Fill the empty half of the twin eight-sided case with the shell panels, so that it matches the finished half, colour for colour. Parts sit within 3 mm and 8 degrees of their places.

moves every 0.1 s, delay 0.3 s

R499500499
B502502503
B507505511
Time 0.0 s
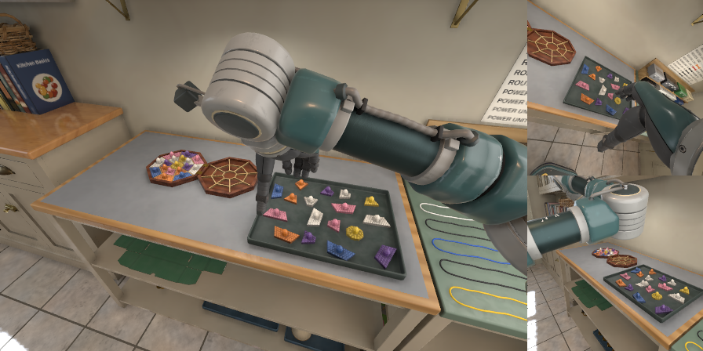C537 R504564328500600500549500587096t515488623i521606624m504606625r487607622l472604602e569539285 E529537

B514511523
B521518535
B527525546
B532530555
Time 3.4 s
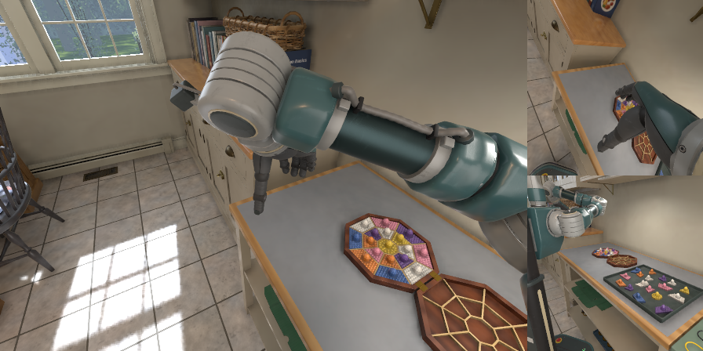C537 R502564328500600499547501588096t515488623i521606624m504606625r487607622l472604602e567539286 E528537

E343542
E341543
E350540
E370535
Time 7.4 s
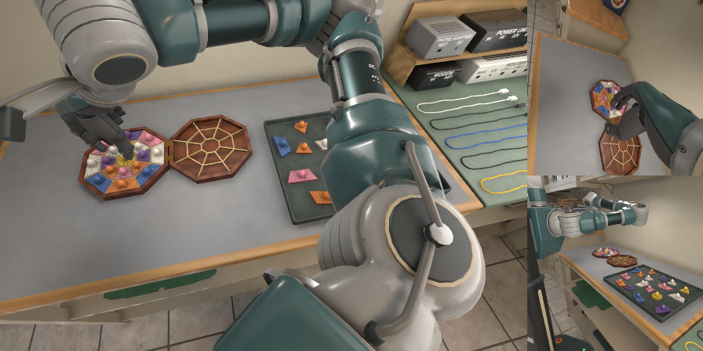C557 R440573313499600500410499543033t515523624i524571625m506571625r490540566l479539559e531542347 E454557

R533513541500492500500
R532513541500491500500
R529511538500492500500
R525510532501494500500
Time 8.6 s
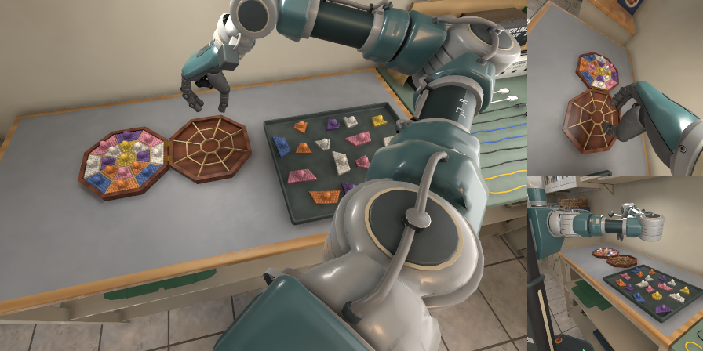C557 R469586351500600500402500519036t515521624i524572625m506572625r490540567l478539560e573550333 E454557

hold
hold
R500499497
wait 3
R506503500500497500500
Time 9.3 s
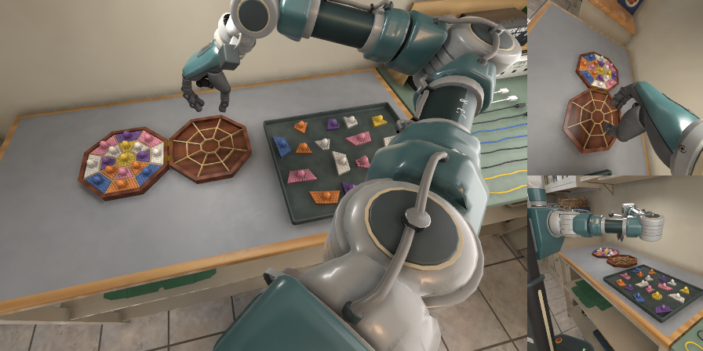C557 R469586350500600500402500519036t515521624i524572625m506572625r490540567l478539560e573550332 E454557

R512507501500494500500
R520513502500490500500
R526518504501487500500
R533523506501484500500
R538527507500482500500
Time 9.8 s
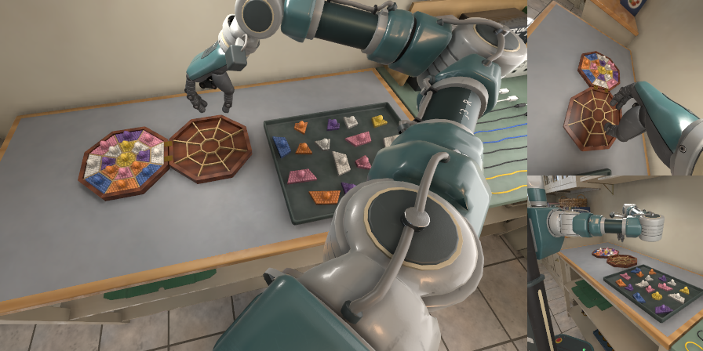C557 R472587351500600500401500515036t515521624i524572625m506572625r490540567l478539560e575550331 E454557

R540531507500481499500
R540532507500481499500
R540534507500480500500
R540534507500480500500
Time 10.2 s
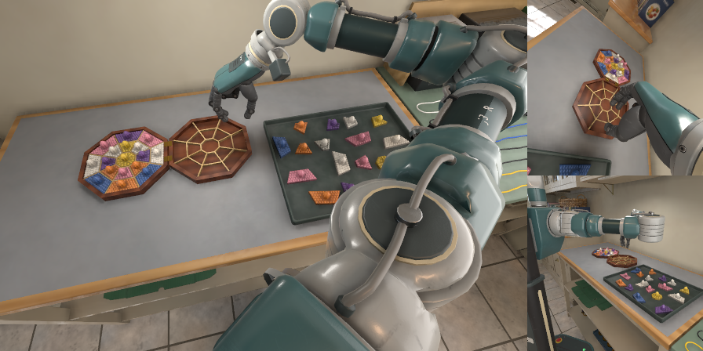C557 R484596353500600500400500494036t515521624i524572625m506572625r490540567l478539560e583549325 E454557

R535531506501483500500
R528525505501486500500
R521519503501490499500
R514513501500492499500
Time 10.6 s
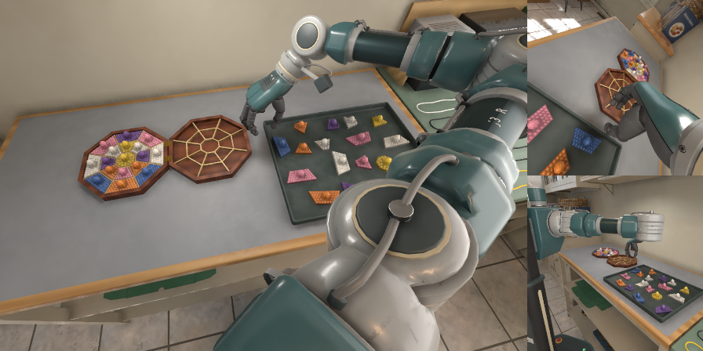C557 R501610357500600499406499467036t515521624i524572625m506572625r490540567l478539560e587547320 E454557

R508508500
R504503500500498500500
hold
R501499499
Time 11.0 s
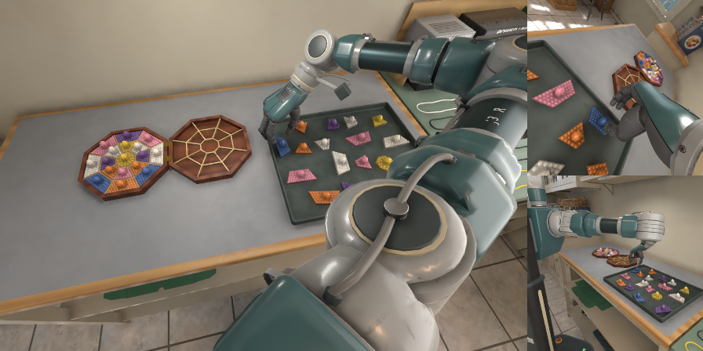C557 R510618359500600500412500453036t515521624i524572625m506572625r490540567l478539560e587547320 E454557

hold
hold
R500502500t500502500i500498500m500498500
R501505502t500504500i500496500m500496500
R501507501i500496500
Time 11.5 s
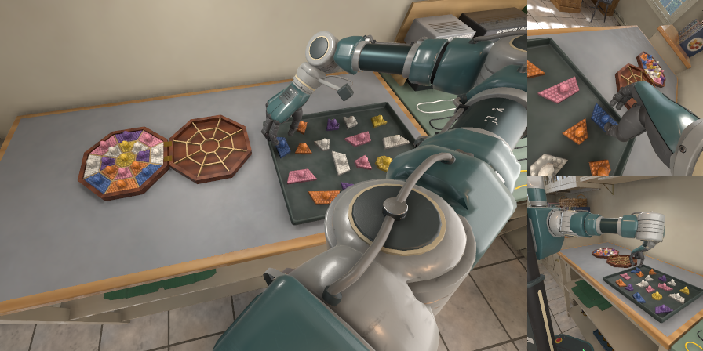C557 R511619359500600500413500451036t515521624i524572625m506572625r490540567l478539560e587547320 E454557

R500508500t500504500i500496500m500496500
R500508499i500496500m500496500
R500508499t500503500i500496500m500496500
R500507498t500503500
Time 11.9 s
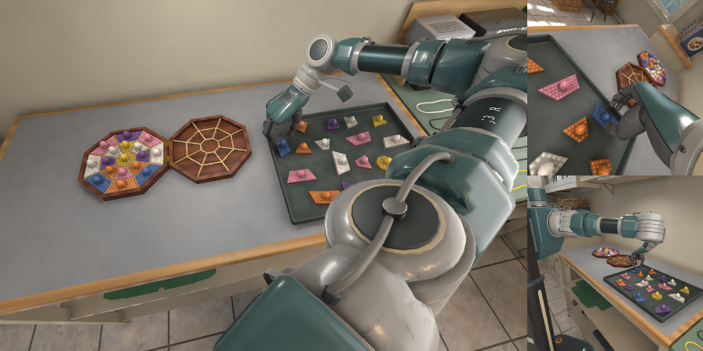C557 R512621360500600500413500451030t515524624i524569625m506569625r490540567l478539560e586548321 E454557

R500506498t500501500i500501500m500501500
R500505498t500506499i500497499m500497499r500500499l501500499
R500503499t500501500i500499500m500499500
Rt500504500i500498500m500498500
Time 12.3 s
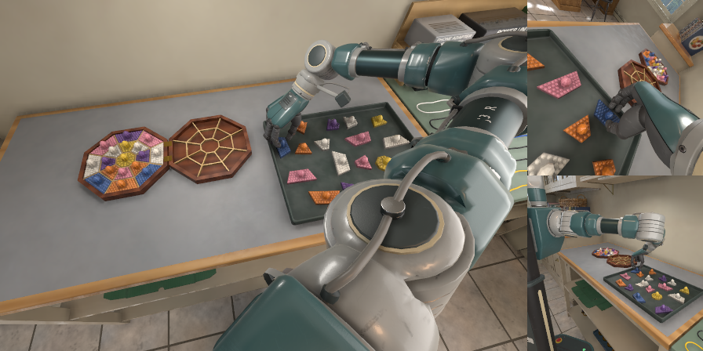C557 R512625360500600500413500451022t515528624i524564625m506565625r490540567l478539560e586548322 E454557

Rt501511497i499495499m500495499r500500497l500500498
Rt500501500i500499500m501500500r500500501l500500501
Rt499497501i500502501m500501501r500500501l500500501
Rt499496501i500501500m500501501
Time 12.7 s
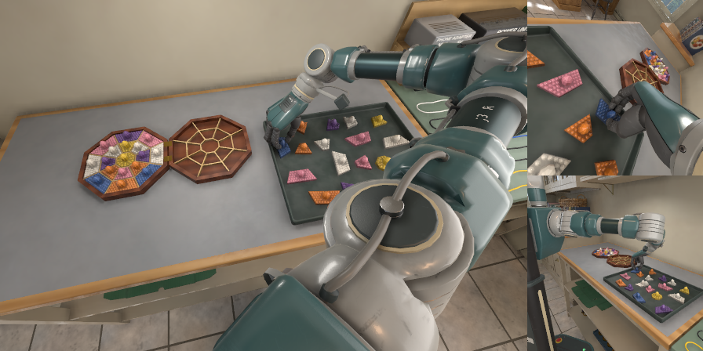C557 R512626360500600500413500451018t515531624i524563625m506564625r490540566l479539559e585548322 E454557

Rt500505499i500497499m500497499r500500499l500500499
Rt501513496i499493498m500493497r500500497l500500497
Rt500503500i500497500m500497500r500500501l500499500
Rt500498501i500502501m500501501r500500501l500500501
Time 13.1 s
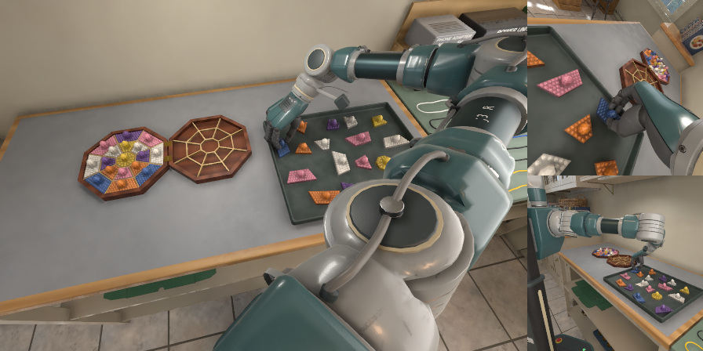C557 R512626360500600500413500451017t515531624i523563625m506563625r490540566l479539560e585548322 E454557

Rt501505499i500499500m500498500r500501500l501500500
Rt501513496i499495498m500495498r500500497l501501498
Rt501515495i499494498m500494497r500500497
Rt501514495i499492498m499492497r500500497l501500497
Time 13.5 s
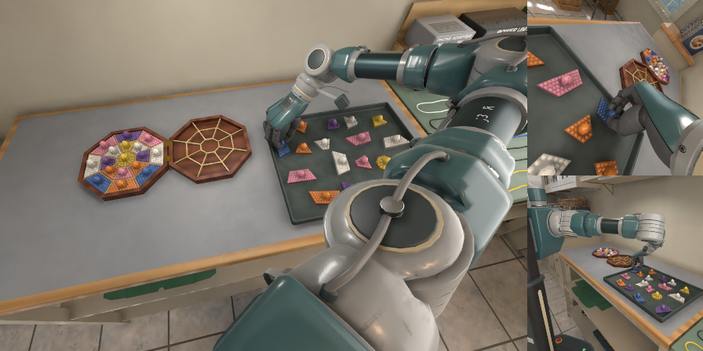C557 R512626360500600500413500451012t515534624i523561625m506561625r490540566l478539559e585548322 E454557

Rr500500497l500500498
R499498498r500500497l500500498
R500495499r500500497l500500498
R500491499l500501498
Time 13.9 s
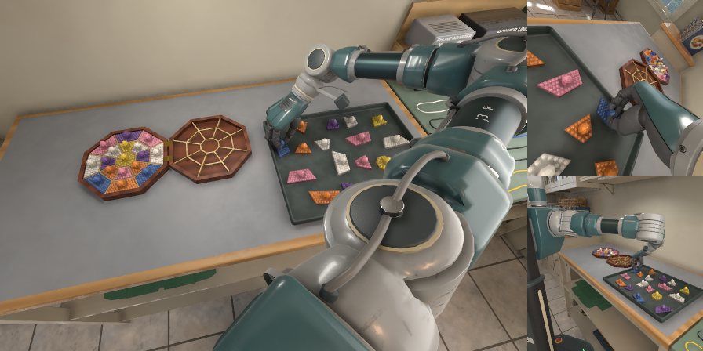C557 R512626360500600500413500451009t515536623i523560625m506560625r490540563l479540557e585548322 E454557

R500487499r500501497l500501498
R500483498
R500482498l500501498
R500482498i499493497r499501498e504502497
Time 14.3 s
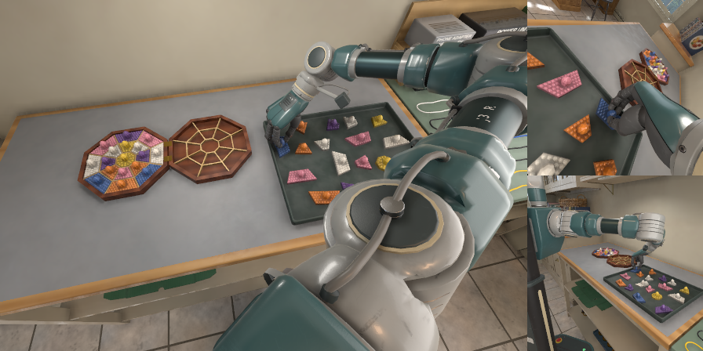C557 R512625360500600500413500451008t515536623i524560625m506559625r490540559l479540554e586548321 E454557

R500487499
R500492499
Rr500502499
hold
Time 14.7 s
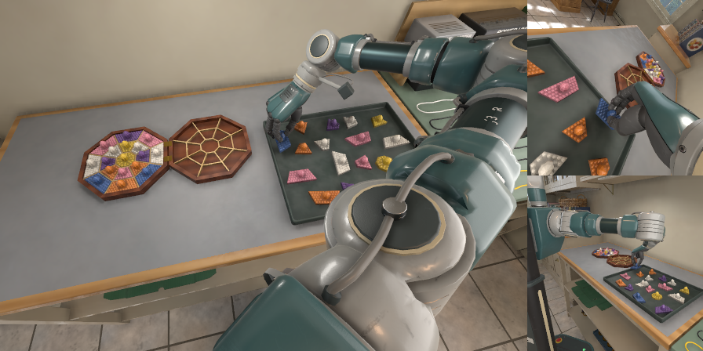C557 R512618360500600500413500451008t515536623i524560625m506559625r490541557l478541552e587547320 E454557

hold
R493498496500497500500
R485497494500495500500
R475496492500492500500
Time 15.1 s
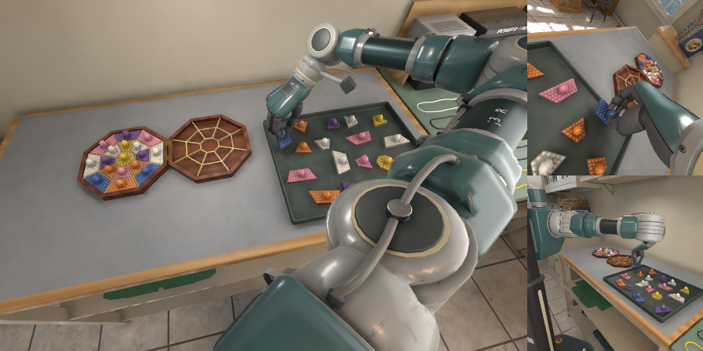C557 R512616360500600500413500451008t515536623i524560625m506559625r490543556l478541551e587547320 E454557

R468496490500489500500
R459495487500486500500
R453495486499485501500e467508528
R452496486496485503500e463506528
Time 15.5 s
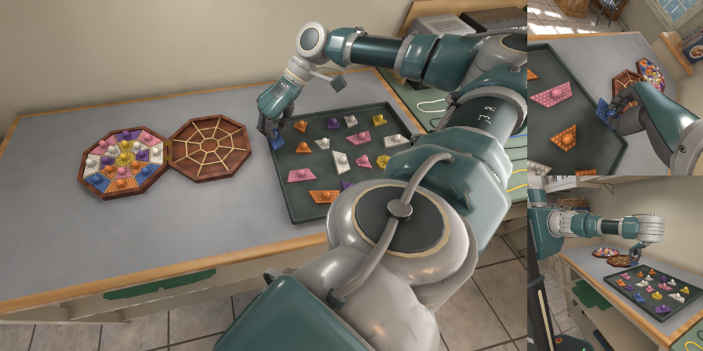C557 R505615358500600500417500444008t515536623i524560625m505559625r490543556l478541551e585549323 E454557

R455497487494485505500
R459498488492486507500
R461499488491487508500
R463501489490487509500
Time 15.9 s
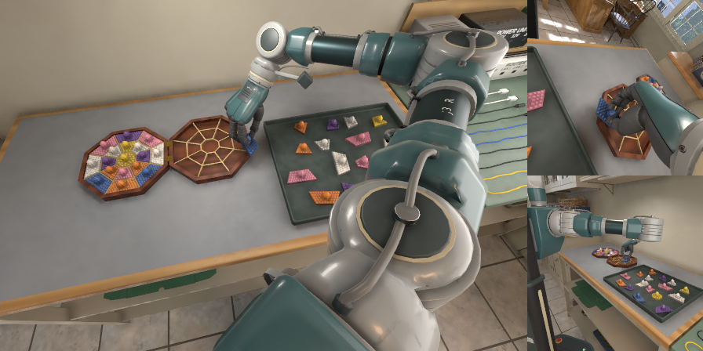C557 R486614352498600496431495428008t515536623i524560625m505559625r490543556l478541551e572553333 E454557

R464502489490488509500
R463503489491488509500
R462504489492488510500
R464504489495488509500e461510508
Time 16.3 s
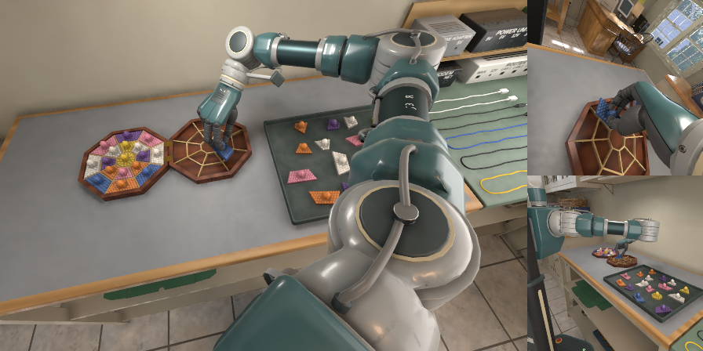C557 R470614348489598481447478418008t515536623i524560625m505559625r490543556l478541551e557557341 E454557

R468503490497490507500
R475501492499492504500
R483502494500495503500
R490501496501497502500
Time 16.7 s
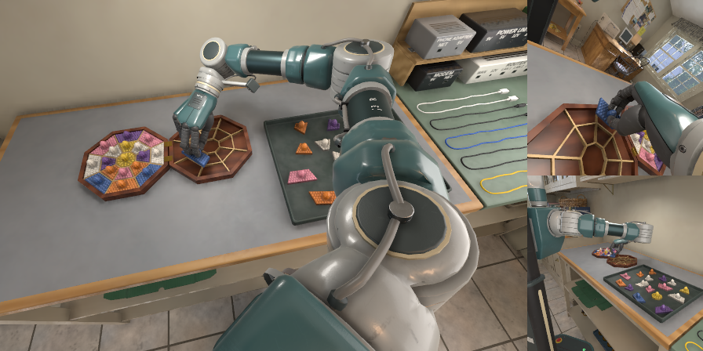C557 R455616343481593469465464413008t515536623i524560625m505559625r490543556l478541551e542562345 E454557

R495501497
hold
R500499498500500500500
R500499499
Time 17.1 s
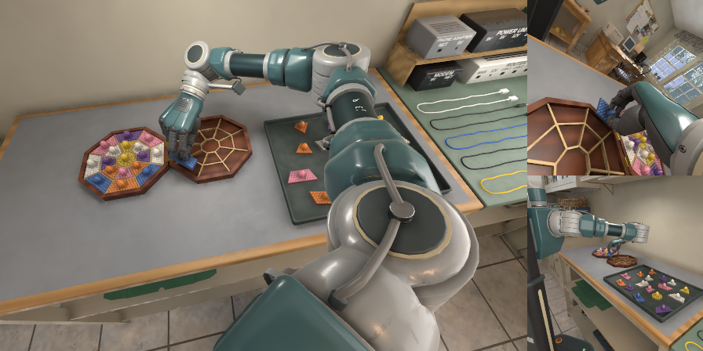C557 R449616342479592467472463411008t515536623i524560625m505559625r490543556l478541551e533564346 E454557

hold
hold
R501507500499501500500
R502514501498502499500
R501518501
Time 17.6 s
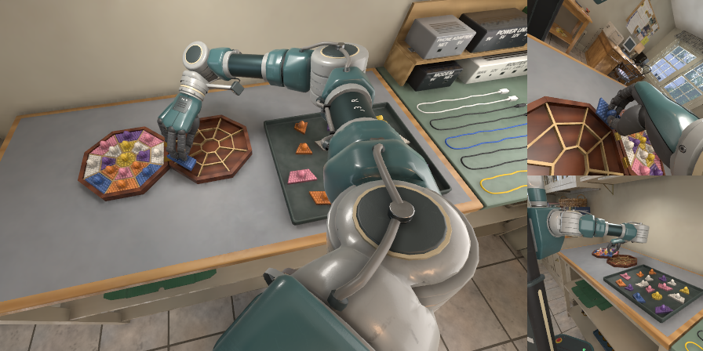C557 R448616342479592467473462411008t515536623i524560625m505559625r490543556l478541551e532564346 E454557

R500515500499500500500
R500511499
R501506499t500513496i498493498m500493496
R502503500
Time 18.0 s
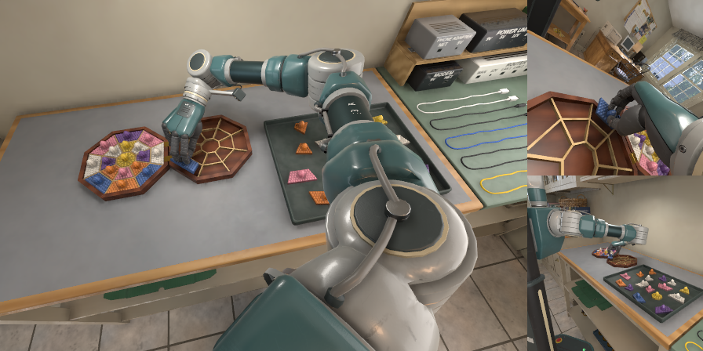C557 R449622342480592466471461413008t515536623i524560625m505559625r490543556l478541551e532567345 E454557

R502501502
R502500503
R502500502502500499500t500508497i499495498m501496498
R501500499506500496500
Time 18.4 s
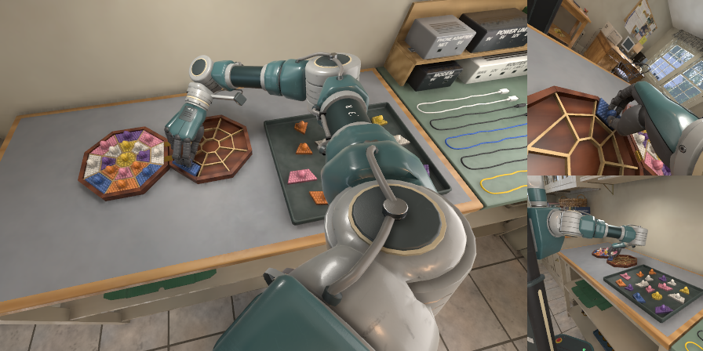C557 R449625343479591465471460413008t515536623i523560625m505559624r490543556l478541551e531569345 E454557

R499500497511500493500
R498500495514500491500t500509497m500495498e499485503
R498501495516500491500t500511496i499494498m500493497
R497501494515500491500t500512496i499493498
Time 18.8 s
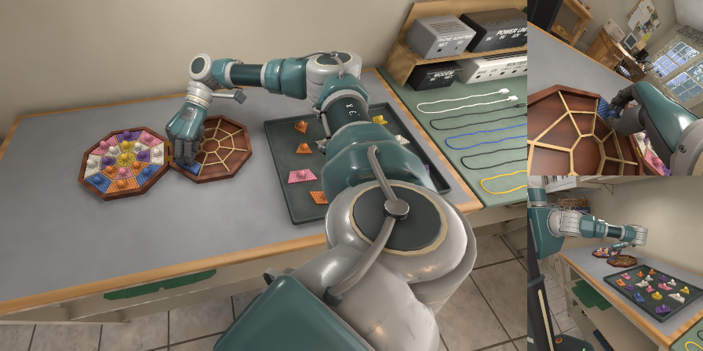C557 R450625344483594470470466411009t515536623i523560625m506560624r490543556l478541551e531568345 E454557

R497501494514500492500t500513496i499492498m499492497
R498501496509500495500
Rt500508498i499495499m500495498
hold
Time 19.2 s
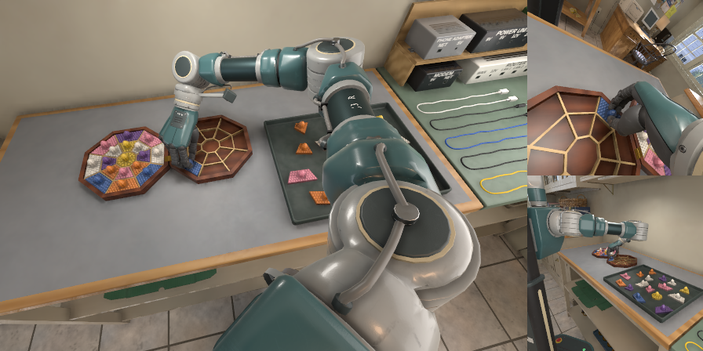C557 R449626343495599490467489406009t515536623i524561625m507560624r490543556l478541551e531562347 E454557

hold
R500499499t500504499i499497499m500497499
R500499498t500501500i500499500m499499500
R500499498500500499500t500499500i500501500m499501500
